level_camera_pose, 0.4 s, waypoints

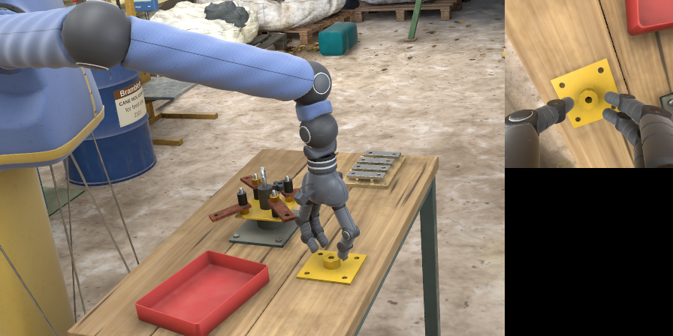R 72 761 1395, 0 100 0, -65 0 76, 48, tips 0 -36 177, 15 34 178, -15 34 178. Base. Camera 816, -5 37 93, 99 12 0
R518690599500600500435500576048t500500500i500500500m500500500 B500500500

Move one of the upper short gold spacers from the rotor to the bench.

R512669608500600500472500596048
